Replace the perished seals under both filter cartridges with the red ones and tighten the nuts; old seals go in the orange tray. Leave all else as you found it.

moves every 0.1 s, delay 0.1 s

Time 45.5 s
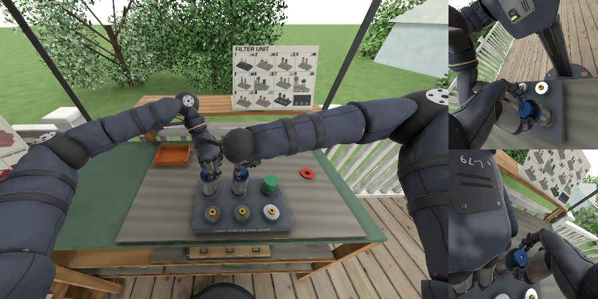C542 R514597335500600501541499591043t515518624i524575625m506576626r490541566l479539559e583532308 L485596334500600500438500579043t515482624i524424625m507424625r490460566l478461559e407557314 E503542

L500501501
hold
hold
R499500501500499500500t500505500i500495500m500494500 L500500501500499500500t500495500i500505500m500505500
R499499501500498500500t500512500i500488500m500487500 L500500501500498500500t500488500i500512500m500512500
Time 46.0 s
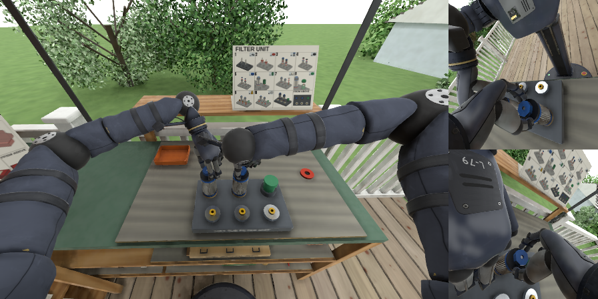C542 R514597335500600500540500591042t515518624i524575625m506576626r490541566l479539559e582532308 L485596334500600500438500579042t515482624i524424625m507424625r490460566l478461559e408557314 E503542

R500499501500497500500t500512500i500488500 L500500501500497500500t500488500i500512500m500512500
R500500500500493500500t500504499i499498500m500498499 L500500500500492500500t500495499i500502499m500502499
R500500500499474500500t502522493i498493497m500491495r500500498l500500499 L499500501500473500500t502478493i499508497m499509496r500500498l501499499e477496488
R500501500499454500500t503538483i497485494m499483491r500500497l500500497 L499500501500454501500t505461483i497517494m499517492r500500497l501500497
R501500500500447500500t503541481i498481493m499481491e547508477 L500499500500447500500t506456478i497523492m499522490
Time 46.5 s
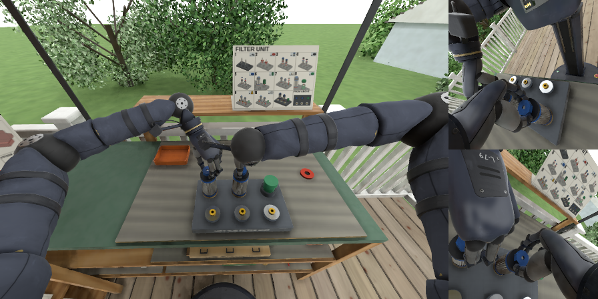C542 R513597335501600499513501599027t517525624i523567625m506568625r490541565l479539559e587532306 L485597335500600500418500557028t515473624i524431625m506430625r490459565l479461559e403556311 E503542

R501499500501447501500t503543478i498480492m499479490r500500497 L501499500501448499500t506458479r500500497l501500497
R501499501501452501500t503542479r500500497l501501498e533503478 L501499500501453499500t506456478i496525491m498525489r500500497e475481480
R501499502500458501500l501501498 L501499500500458499500l501499498
R502499502500461501500t502541479r500500497l501501498 L501499500500461499500t506456477m499524489r500500497l500500498
R501499502500462501500l500500498 L501499501500462500500m502521490l500500498e498484496
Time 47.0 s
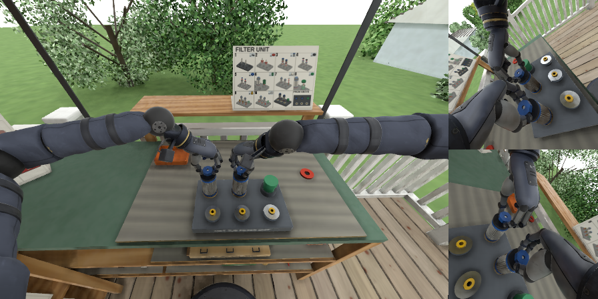C542 R514597335501600500431501573025t517527624i525566625m505568625r490541560l479540555e606535296 L485597335500600500404500473025t515473624i523432625m503433625r490460561l479460555e388549301 E503542

R501499502500463501500 L501499501500463500500e503482500
R501499502500463501500r500501497l500500498e500525505 L501500501500463500500r500499498l500499498
R500499502500460500500 L501500501500460500500
R500499502500456500500 L501500501500456500500
R500499502500453500500t501541480i496480493r499501499l500501499 L501500501500453500500r500499498l500499499e531491522
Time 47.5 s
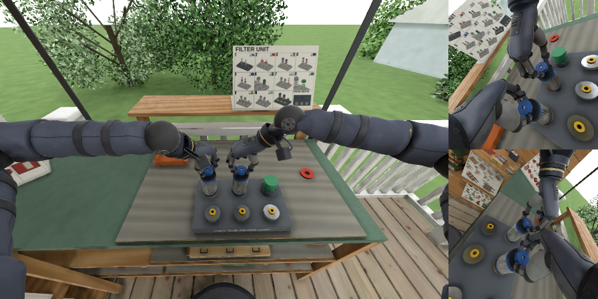C542 R514597335501600500400501509025t517527624i525567624m505568625r490541557l479540552e608545297 L485597335500600500445500416026t515473624i524432625m506432625r490459558l479460552e390542302 E503542

R500499502499448500500 L500500501500448500500
R499499502499444500500 L500500502500444501500e551490528
R499500502499443501500 L500500502499442501500r499498499e556488525
R499499502499449500500 L500500501500449501500e551478516
R498499501500470500500 L500500501500471501500
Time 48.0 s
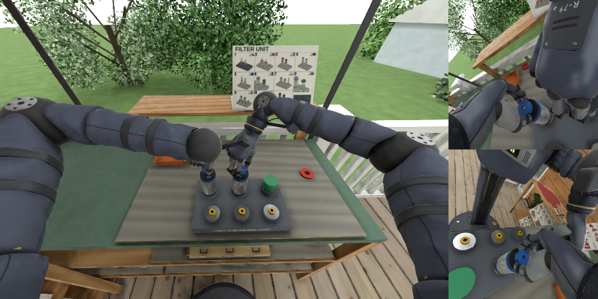C542 R514597335500600500437500422025t517527624i523567625m504568625r490542556l478541551e590553308 L485596335501600500540499408026t514473624i524433625m506432625r490457556l478459551e412537314 E503542

Rt500541480r500501499l500501500 L499499501500490501500
hold
L499500501
Rt498528489i499486496m501486494 Lt506468488i498516495m499515494e502495499
R498499501500501499500t499507498i500497499m500496499 L499500501499501501500t501492498i499504499m500504499
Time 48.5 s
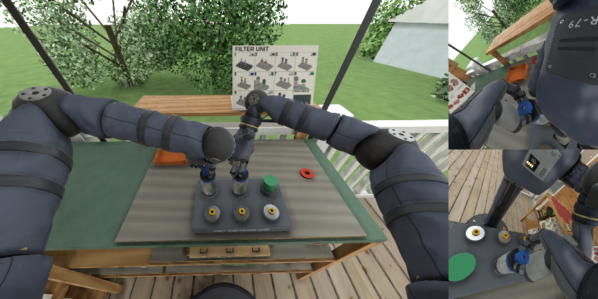C542 R514597335500600500451500413025t517527624i523567625m504568625r490543556l478542551e583553311 L485596335501600501554500416026t513473624i524433625m506432625r490457556l478459551e419533316 E503542

R498499501500503500500t500499500i500501500m500501500 L499500501499502501500t500501500i500499500m500499500e500492498
R499499501499505500500t500498500i499503500m499502500 L499500501500504500500t500502500i499497500m501498500
R499500500500513500500t500497500i499503500m500503500 L499500501500512500500t500502500i500496500m501496500
R499500500500532500500t500494500i499505500m500505500r500499501l500499501e528499488 L499500500499532500500t500505500i500495500m500495500r500501501l500500501
R500500500500549500500t499492500i500508500m501506500r500500503l500500503 L499500500499550500500t501507499i500494500m500493500r500502504l500500503
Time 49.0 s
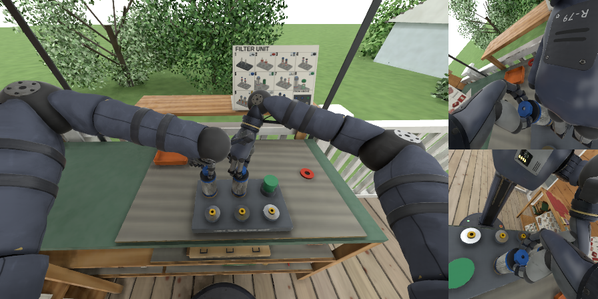C542 R513597335500600500438500422033t517523624i523571625m504571625r490543556l478542551e586553310 L485596335500600500540500408034t513478625i524429625m506429625r490457556l478459551e418530314 E503542

R500499500500557500500t498495500m501503500r500499504l500499504e545492475 L499500499500557500500i500497500m500497500r500501503l500501503e447508475
R500499499500556501500i501502500m502501500r500498507l501498506 L500500498501556500500t502502500m500499500r500502506l501502506
R500499499500550501500t499501500i501498500l501497504e529478478 L500500499501550500500t501499500r500501504l501501503
R501500499500544501500r500500503l501499502 L500500500500545499500r500500504l500500503
R501499500500541501500r500500502l501500502e512474486 L500500500499541499500r500500502l500500502
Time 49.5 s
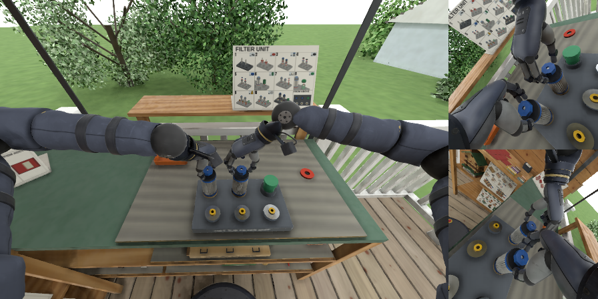C542 R514597335501600500400501508043t516518624i524576625m506575625r490540563l478539558e605547299 L485596335499600500447499415043t515483624i524425625m506425625r490459562l478460557e394535303 E503542

R500500500500538501500r500500502 L499500501500538499500r500500502
R499499500501536501500e498475495 L499500501500537499500r500500502
R500500499500537500500 L500500500500537499500r500500502l501500501
R500500500500538500500r500500501e488481504 L500500500500538499500e502529507
R499500501500539500500 L500500501500539500500e507542512
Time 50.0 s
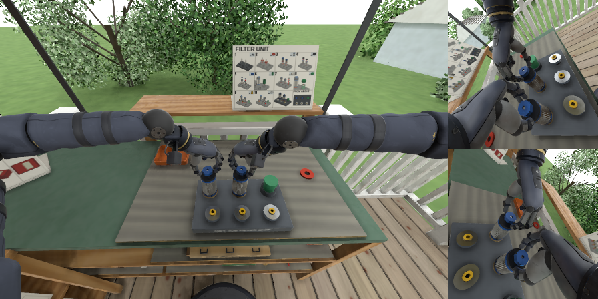C542 R514597335500600500429500571042t516518624i524575625m506575625r490540565l479539559e608534294 L485596335500600500404500471042t515483624i524425625m506425625r490459565l479461559e388539300 E503542

R499499501500542500500 L499501501500542500500e515541517
R499500500500549500500 L499501500500548500500
R500499501500554500500e455487523 L500500500500553500500
R500500500500556500500 L501500500500556500500
R500500500500551499500 L501500500500551500500i500499500
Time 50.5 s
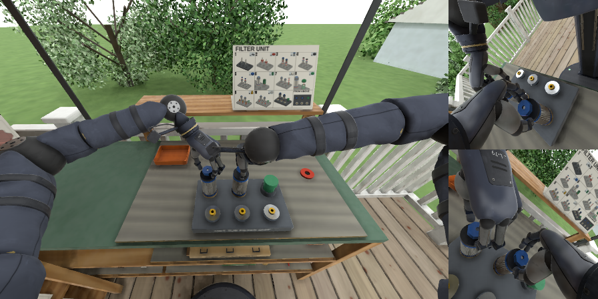C542 R514596335499600500509500600042t516518624i524575625m506575625r490540566l479540559e593527302 L485596335500600500416500555042t515482624i524425625m506425625r490459566l479460559e398556308 E503542

R499501499500530499500 L500500500500530501500
hold
R500499499 L500500500
hold
R500500500t499505500i500495500m500494500 Lt500495500i500506500m500505500
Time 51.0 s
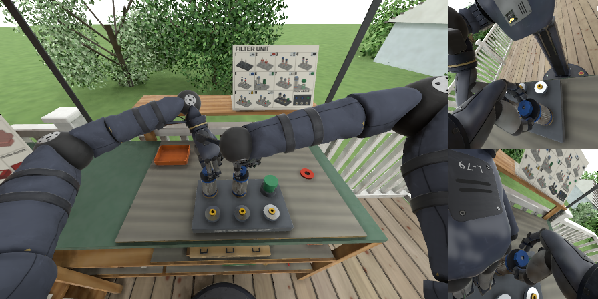C542 R514596335500600501545500589042t516518624i524575625m506575625r490540566l479540559e580527307 L485596335500600500442500581043t515482624i524424625m506425625r490459566l479460559e409557315 E503542

R500501501499499500500t499511500i500489500m500488500 L500500501500499500500t500488500i500512500m500512500
R500500501499498500500i500489500m500488500 L500500501500498500500i500512500m500512500
R500499500500497500500t500498500i500496500m500495500 L500500500500496500500t500491500i499500500m500502500
R500500500500489500500t500503499m500498499e509497496 L499500501500489500500t501491497i498506498m500504497r500500499
R500501500500468500500t502522494i498491497m499489495r500500498l500500499 L499501501500469500500t503472490i497514495m499513493r500500497l500500498e474495487
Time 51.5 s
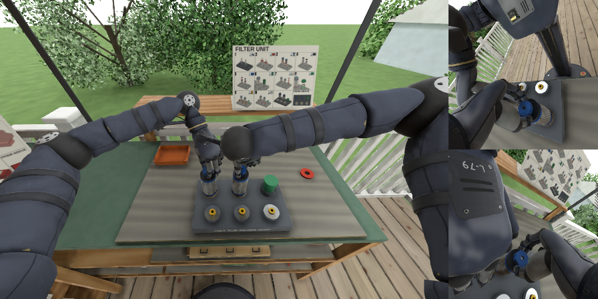C542 R513596335500600500540500591031t515521625i524567626m506567626r490540566l479540559e581527307 L485596335500600500438500578030t514476625i524430626m506431626r490459566l479460559e408557314 E503542

R500500500500451500500t504540485i497482494m499482492r500500497l500500497 L499501500500451501500t506461482i497523492m499521490
R501499499500446500500t505548478i497478492m499478489e548509478 L499499499501445500500t506462482i497523492r500500497l501500497
R501499500500447500500t504546478r500500497e540507478 L500499500501447499500t507460480i497524491m500521491r500500497
R500499500501453501500i496476491m500477489r500500497l501501498e531503480 L500499500500453499500m500520491l501499498e475483480
R500499501501459501500l501501498 L500499500500459499500r500500497l500500498
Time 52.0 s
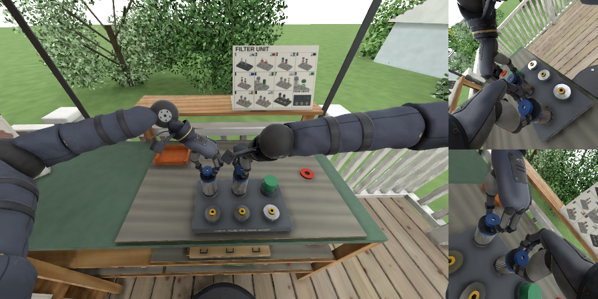C542 R514597335501600499456501590026t517525624i525566625m505566625r490540562l479540556e600529298 L485596335499600500400499503026t514473623i523431625m506433624r490459562l479460556e392553304 E503542

R500499501500462501500r500500497l501501498 L500499500500462500500t506462482i498523492m499518492l500500498
R500500500500464501500t503545478l500500498 L500499500500464500500t506459480i498524491m499519491r500499497l500500498
R500500500500464500500t504544479i497478492m495477489r500501497l500500498 L501499500501465500500t505463484i498522493m499517493l500499498e500486499
R500500500500464500500e504531506 L501499500501464500500t505467486i497519494m500515494r500499497l500499498e506485503
R500500500500462500500t504542481i498479493m495478490r500501498l500501498e500543510 L501500500500461500500t506463483i496521493m500517493l500499498
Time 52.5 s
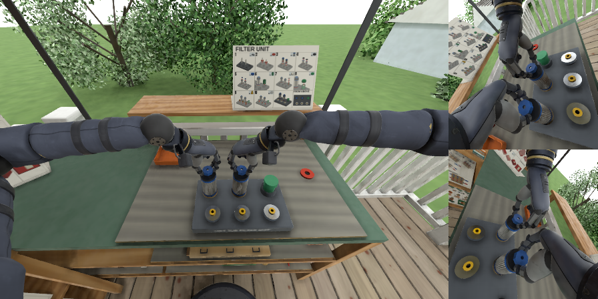C542 R514596335501600500408501540027t515524624i523566625m510566625r490541558l479541553e608534294 L485596335499600500421500438026t514473623i525432625m505433624r490459558l478459553e387546300 E503542

R501500501500458500500i498480493r500501498 L501500501500457500500t507459480i496524491m500520491r500499498
R501500501500453500500t504541482 L501500501500454500500l500499499
R501500501500448500500t504540482m497479490r500501499 L501500501500448500500r499498499e542490527
R501500501500444500500 L501500502500444500500
R501500501500442500500t504539483i497480493r499502499 L502500502500442501500e556488526
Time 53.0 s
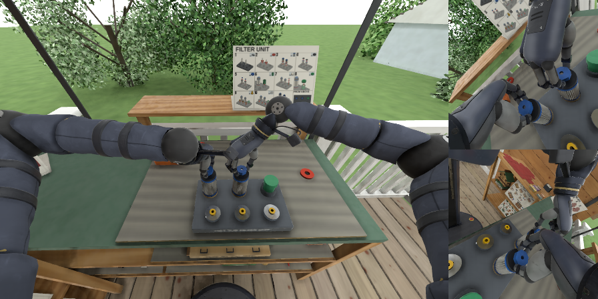C542 R514596335500600500410500457027t515525624i524567625m506566625r490542556l478541551e600551303 L485597335501600500496500400026t514473623i524432625m506434624r490457556l478458551e400541309 E503542

R501500501500446499500m501481491e454501521 L501500502499447501500e554476517
R500500501500467499500t503540482i497479492m501481491 L501499501500467501500
L500499501
Rt502537485i497481493m499482492l500500499
Rt501529489i498485495m500486494
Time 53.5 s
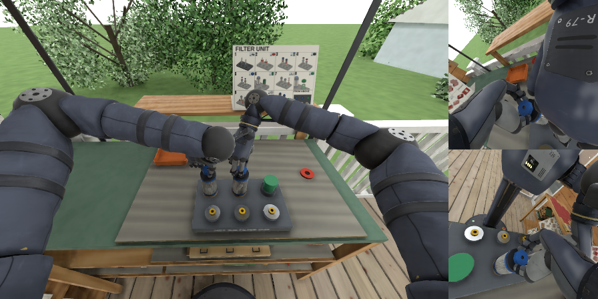C542 R513596335499600500451500413026t516525624i524567625m505565625r490543556l478542551e583552311 L485596335501600501554500416025t513473623i524432625m506433624r489457556l478458551e419534316 E503542

Rt500521494i499489497m501490496 Lt506469488i498516495m500514494e501495499
Rt500506499i500497499m500497499l500500501 Lt502491498i499505499m500504499
R500500500500502500500t500499500i500501500m500501500 L500500501499502501500t500501500i500499500m500499500e500492498
R500500501500505500500t500498500i499502500m499502500 L500500501499505501500t500502500i500498500m500498500e498489497
R501500501500511500500t500498500i499503500m500503500 L500500501500511500500t500502500i500496500m500496500
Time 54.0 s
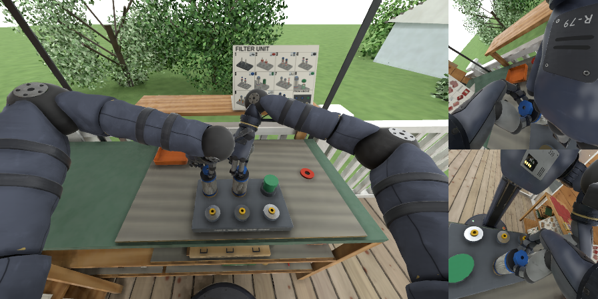C542 R513596335500600500449500414030t516522624i525568625m505567625r489544556l477542551e584552311 L485596335500600500552500414029t513476624i524431625m506432625r489457556l478458551e419532315 E503542

R501501500500530500500t500496500i500504500m500504500r500499500 L500500500500530500500t500503500i500495500m500496500
R500501500500549500500t500494500i500508500m501508500r500498504l501498503e542498480 L499501499499549500500t501507500i500494500m500493500r500501502l500501501
R500499500500557500500t500496500i500506500r501497506l502497504 L499500499499557500500t502507500i500497500m500496500r500502506l501502505
R499499499500557500500t500499500i500503500m501504500r500498507l501499504e539485475 L499500499500557500500t502503500r500502504l500502504
R499499499500551501500m501500500l501500502e530475477 L499500499501551499500r500502506l501502506
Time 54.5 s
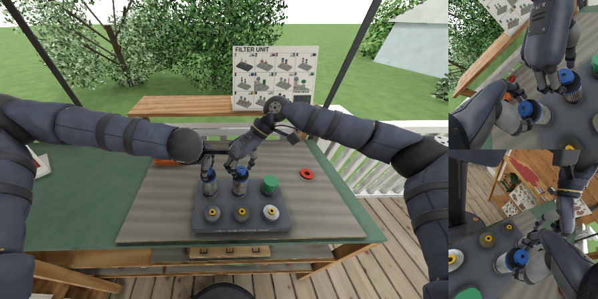C542 R514597335501600500404501471044t515517624i524576626m506576626r490541560l478539554e598552303 L485597335499600499481499402044t514484624i524425625m506425625r490458559l478460554e403533309 E503542

R500499499501545501500i500499500r500500504l500500502 L499499500500545499500t501498500m501499500r500501505
R500499500501541501500r500500502 L500499500500542499500l501500504
R500500500500538501500r500500502l500500502 L500500501500539499500l501500502
R500499500500536501500e500475494 L500500501500536499500r500500502
R500499500500536501500r500500501l501500502e493474498 L500500501499535499500
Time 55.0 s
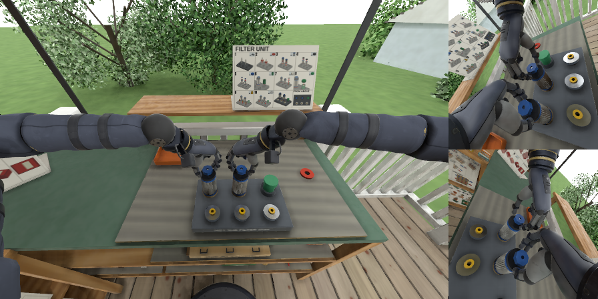C542 R514596335501600500413501548043t515518624i524576626m507575626r490540565l478539557e608538295 L485596335499600500416499446042t515482624i524425625m507424625r490460565l479461559e388538299 E503542

R499500499500538500500 L500500500500537499500e501526506
R499500500500540500500 L500501500500539500500e507542512
R500500501500542500500l500500501 L499501501500542500500
R500500501500547500500 L499501501500547500500
R500500500500553500500e456489522 L500500500500553500500e534520524
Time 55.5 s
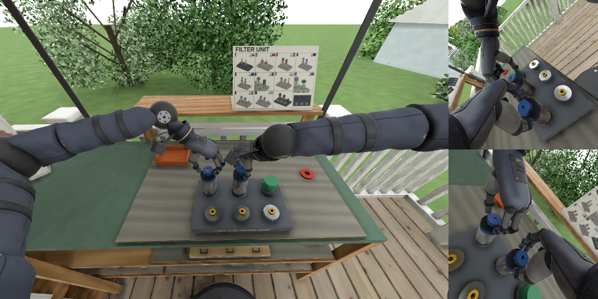C542 R514597335500600500468500595043t515518624i524576626m507575626r490540566l479539559e602529297 L485597335500600500401500516042t515482624i524425625m507424625r490460566l479461560e391552303 E503542

R500500500500557500500 L501500500500557500500
R499500501500555499500e448493520 L500500500500554500500e544501524
R499500500500534499500 L500500500500534501500
R500499499500513499500 L501500500500512501500
L501500499
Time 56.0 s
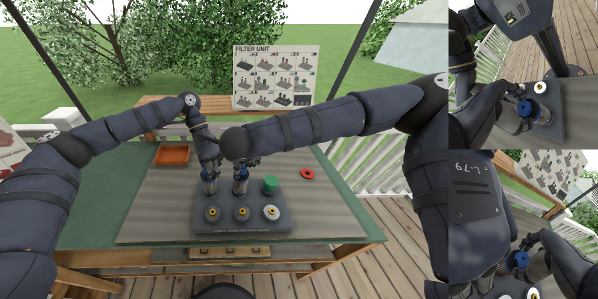C542 R514596335500600501547499588043t515518624i524576626m507575626r490540566l479539560e580525306 L485596335501600499444501583042t515482624i524425625m507424625r490460566l479461560e409556314 E503542

hold
Rt500504500i500495500m500495500 Lt500497500i500504500m500503500
R500501501499499500500t500512500i500488500m500487500 L500500501t500489500i500511500m500511500
R501500500499498500500i500488500 L500499501501498500500i500511500
R501499500500496500500t499507500i500494500m500494500 L501499500501497500500t500490500i500505500m500510500
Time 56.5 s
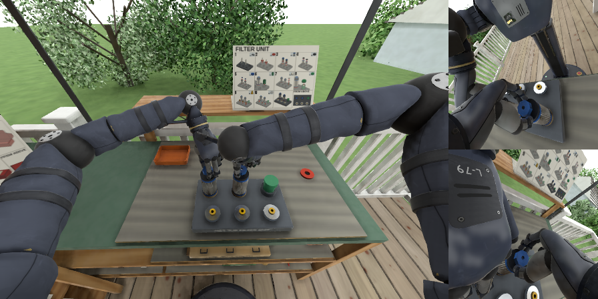C542 R514596335500600500547500588031t515523625i524568626m507568626r490540566l479539560e579525307 L485596335500600500444500583031t515477624i524431625m507430625r490460566l479461560e410556315 E503542

R500500500500492500500t500509497i499495498m499495497 L500499500500492500500t500493499i499504499m499503499r500500499
R500500500500473500500t502528490i497487495m499486493r500500498l500500498 L500500501500473500500t502475492i498512496m499511495r500500497l500500498e479496490
R500500500500453500500t504543480i496478491m499479489r500500497l501500497 L500501501500453501500t505459481i497521492m499519490
R501499499500445500500t505547477i497477491m499477489e549509478 L500500500500445500500t506456478i497524491m499521490r500500497l501500497
R501499499500446500500i497476491r500500497l501501497 L500499499500445499500t506455477i496527490m499524489r500500497l501499497
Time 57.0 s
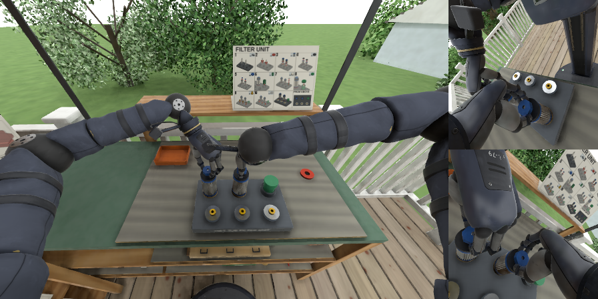C542 R514597335500600499499501600027t517525624i524566625m506566625r490540564l479539557e589527304 L485597335499600500411499546027t514474624i524432625m507432625r490460564l479461558e401555310 E503542

R501499500501451501500r500500497e534503478 L500499499501451499500e472480478
R501499501501458501500t502544478l500500498 L500499500500458500500t507456477r500500497l500500498
R501499501500462501500r500500497l500500498 L501499500500462500500t509455477r500499497l500500498
R501499501500463501500t500542479l500500498 L500500500500463500500
R501499501500464501500 L500500500501465500500i496525491r500499497l500499498
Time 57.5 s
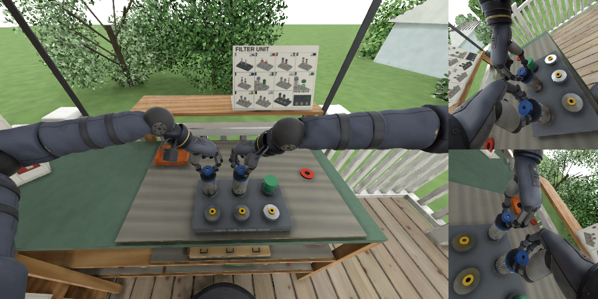C542 R514597335501600500426501567024t519526624i525566625m503566625r490540560l479540554e606530294 L485596335499600500406499465026t513474624i524433625m510432625r490459559l479460554e388548301 E503542

R500499502500465500500t499541480i496477491r500501498l500501498e505527504 L500500499500465500500t509456478i496524491m496523490l500499498e502499502
R500499502500464500500e500541510 L501500500500463500500
R501499502500460500500 L501500500500460500500t509457479m496522490r500499499l500499499
R501499502499456500500t498541481m502479490r500501499l500501499 L501500500500456500500
R500499502499451500500 L501500500500451500500
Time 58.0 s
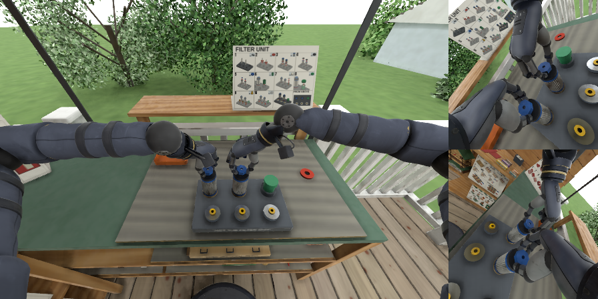C542 R514597335501600500400501503024t518526624i525566625m503566625r490541557l478541552e607545297 L485596335500600500451500413026t515474624i523432626m508433625r490458557l478459552e391545303 E503542

R500499502499445500500 L501500500500445500500t507457479r500499499l500499499
R500499502500441500500r499501499e455509526 L502500501499442501500e556487528
R500499502500441500500 L502500501499442501500e560465520
R500499501499458500500 L502500501500458501500e545465510
R499499501499482500500t498540481m503478489r500501499 L501500501501481502500
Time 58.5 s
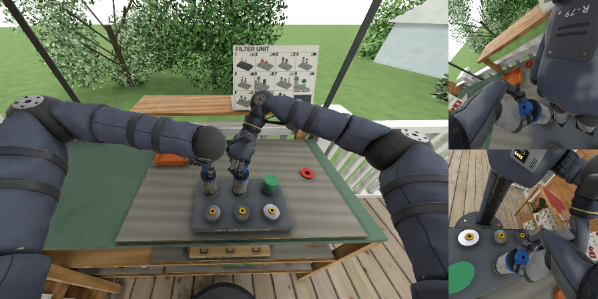C542 R514596335500600501444500417025t517526624i525566625m503566625r490542556l478542551e588552309 L485596335501600500547500412026t516474624i523432625m507434625r490457556l478458551e415537315 E503542

hold
L501500501
Rt500537485i495481493m498479491 L500500501499500500500t504460483i498522492m499518492
Rt502518495i497492498m498490497 L500500501499501500500t502481494i500510497m499509497
R498499501500501500500t503500500i499501500m499499500 L501500501499502500500t500501500i500499500m500499500e501493498
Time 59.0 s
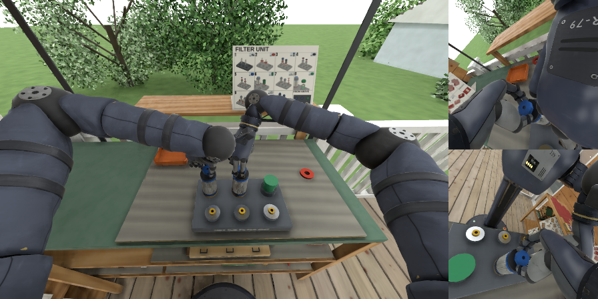C542 R514596335500600500451500413026t510526624i526564625m509568625r490543556l478542551e583552311 L484596335500600501554500416026t516474624i523432625m507434625r490457556l478458551e419533316 E503542

R498499501500504500500t504498500i500503500m500501500 L501500501499504500500t500502500i499498500m500498500e501489497
R499499501500507500500t502498500i500504500m500502500 L500500501500506500500t500502500i499497500m501497500e498489496
R500500501500522500500t501498500i500503500m500504500 L500500501500522501500t500503500i500497500m501497500
R500500500500543500500t501493500i499508500m499508500r500499502l500499501 L500501500499543501500t500507500i500493500m500492500r500502502l500501501
R500500500500555500500t501494500i498507500r500498506l501498505e546494476 L499500499499555500500t499506500i501496500m500494500r500502506l501503503
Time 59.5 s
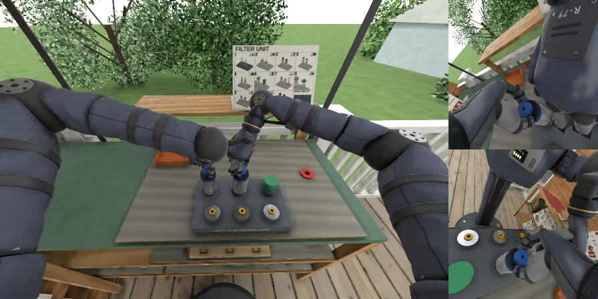C542 R514596335500600500431500428034t514522624i526570625m508572626r490543556l478542551e587552309 L485596335500600500531500405035t516479625i523428626m507429625r490457556l478458551e416529313 E503542

R500499499500558500500t501497500i498504500m499502499r500499504l500499504 L499500498500557500500t499503500r500500505l501502506
R500499499500553501500r500497504l501498504e535479475 L499499499500553500500t499499500r500501504l501501504
R500499499501546501500r500498504l501498503 L500500500500547499500r500500502l500500502
R500500500501542501500l501499503 L500500500500543499500m499500500r500500502l500500502
R500500500500540501500e508474488 L499500500500540499500r500500503l500500503
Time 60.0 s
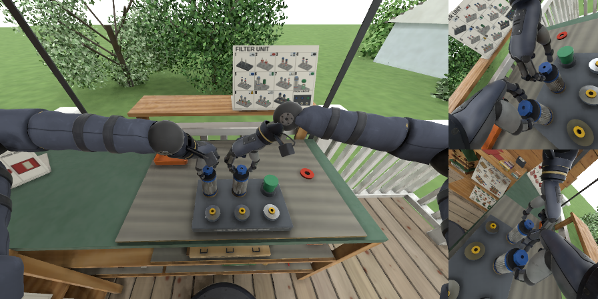C542 R514596336501600500401501516043t515518624i524575625m507575625r490539563l479538557e606544297 L485596335499600500440499420043t515482625i523425626m507424625r490459562l478460556e393535302 E503542

R500499499500537501500r500500502l500500501 L499500501500537499500l500500502
R500499499500536501500r500501502l500500501e496475496 L500500501499536499500l500500502
R500500500500537500500l500500501 L500500501499537499500r500500502e500517504
R500500500500539500500 L501500501500539499500e505534510
R499500500500541500500 L500501500500540500500l501501501e512544515
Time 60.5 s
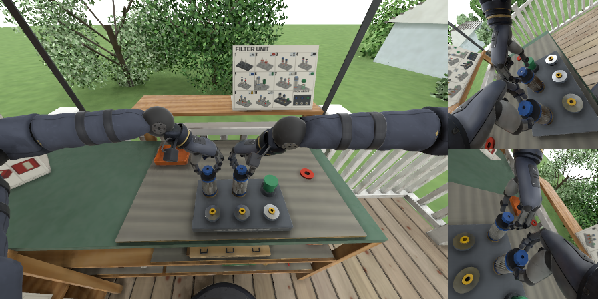C542 R514596335500600500435500576043t515518624i524575625m507575625r490540566l479539559e606531294 L485596335500600500402500478042t515482625i523425626m506424625r490460566l478460559e388541300 E503542

R499500501500545500500 L499501500500545500500
R499500501500552500500e458487522 L499500500500553500500e531523523
R500500501500558500500 L500499500500558500500
R500500501500560500500e444491522 L501501500500559500500e547502527
R500500499500547499500 L501501501500546500500
